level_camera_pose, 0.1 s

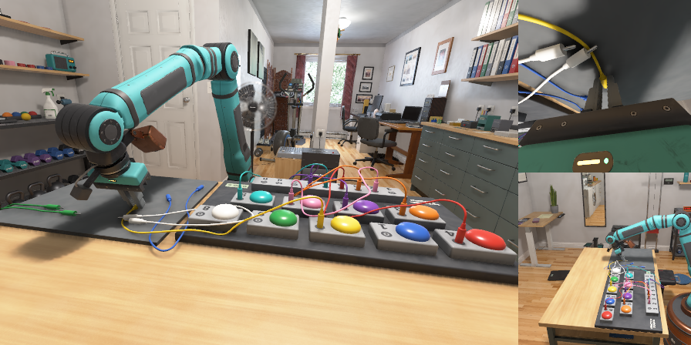R -297 263 574, 6 88 47, -99 0 13, 11. Base. Camera 289, 1 29 96, 100 -3 0
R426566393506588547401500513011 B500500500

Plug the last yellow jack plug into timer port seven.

R425566393506588547401500513000
